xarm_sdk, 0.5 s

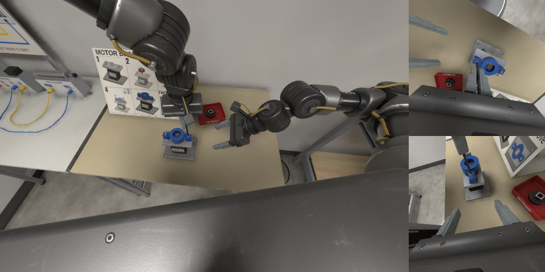R 389 -99 993, 18 71 -68, 97 -25 0, 78. L 415 9 1057, 0 0 -100, 7 100 0, 5. Base. Head -8 59. Camera 117 -10 1466, 51 -7 -86, -15 -99 0
right.set_servo_cartesian([388.5, -99.5, 992.8, 179.9, -47.0, 75.4])
right.set_gripper_position(602)
left.set_servo_cartesian([414.9, 9.2, 1057.0, 179.8, -0.1, 175.7])
left.set_gripper_position(35)
base.move(0.0, 0.0, 0.0)
head.move(-8.4, 59.0)

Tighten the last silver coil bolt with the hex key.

right.set_servo_cartesian([388.7, -99.6, 992.7, 180.2, -47.1, 75.2])
left.set_servo_cartesian([415.1, 9.0, 1064.4, 179.7, -0.1, 204.9])
left.set_gripper_position(0)
